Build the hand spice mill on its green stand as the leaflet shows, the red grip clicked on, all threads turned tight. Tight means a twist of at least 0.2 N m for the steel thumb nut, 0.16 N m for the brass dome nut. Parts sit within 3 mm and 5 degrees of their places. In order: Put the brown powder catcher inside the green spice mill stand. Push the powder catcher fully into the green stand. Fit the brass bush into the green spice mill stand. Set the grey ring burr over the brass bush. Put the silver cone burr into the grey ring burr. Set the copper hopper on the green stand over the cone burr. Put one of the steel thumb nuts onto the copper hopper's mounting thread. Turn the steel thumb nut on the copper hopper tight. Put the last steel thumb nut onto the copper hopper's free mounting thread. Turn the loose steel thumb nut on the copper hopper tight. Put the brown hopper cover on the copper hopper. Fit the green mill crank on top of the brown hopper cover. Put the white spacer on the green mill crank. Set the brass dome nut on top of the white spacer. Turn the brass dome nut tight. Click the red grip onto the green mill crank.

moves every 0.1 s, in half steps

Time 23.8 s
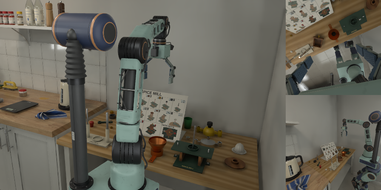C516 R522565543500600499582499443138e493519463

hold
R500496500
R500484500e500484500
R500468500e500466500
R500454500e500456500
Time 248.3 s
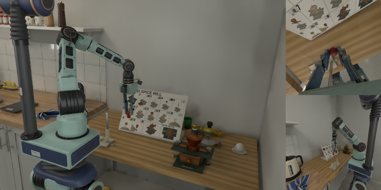C516 R483624588503600504578500438028e407517561

R609462437499516497500e570494510
R606462438501516498500e573498507
R604462437501516498500e576502506
R604464437499516497500e581504503
R607466436499514497500e586508501
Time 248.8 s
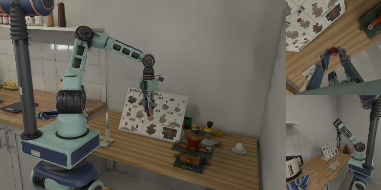C516 R515612568504600503567499426028e429517563

R607466436501514498500e591514498
R607468436501516498500e593516492
R607470436501516498500e595520487
R608474434501516498500e597524481
R610476433501516496500e601528474
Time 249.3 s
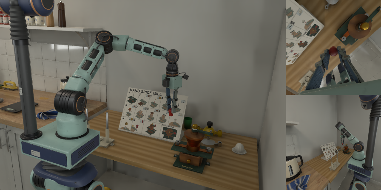C516 R542604552504600502557499418028e456522560

R610480435501516496500e599532467
R610480435501516496500e603536456
R610484435503516497500e602540445
R610490435503516497500e603548435
R599498440503514497500e592550429
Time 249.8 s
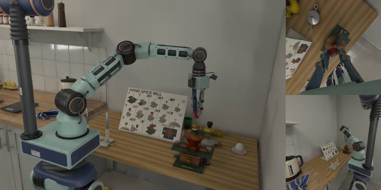C516 R575599532506600502542500409028e485534546

R584506449501512496500
R560514465501510496500
R536520480
R515514492501502498500
R504504499
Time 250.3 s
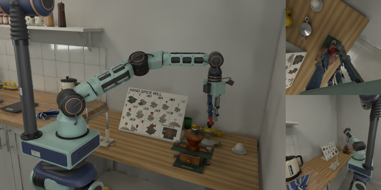C516 R589602523507600503536500407028e498543534

hold
hold
R503516503503500505500
R507530504503500509500
R508536502
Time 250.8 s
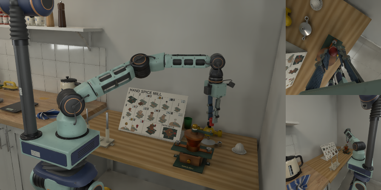C516 R590606523504600504536502407028e500546531

R501528503
R497518503
R499512502
R500514500
R500516500
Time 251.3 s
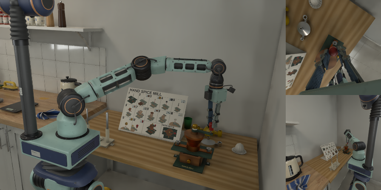C516 R590611524503600504536503407028e501548532

R500514500
R500514500
hold
hold
hold
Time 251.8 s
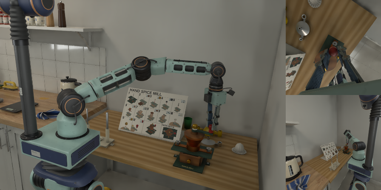C516 R590614524503600504536503407028e501548533

hold
R498508499
R498514499
R500516500
R500522500
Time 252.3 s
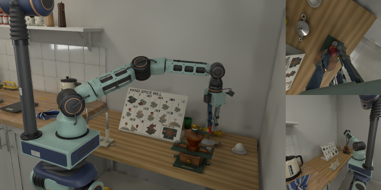C516 R590615524503600504536503407028e501548533

R499528502
R499532502
hold
R497530501
hold
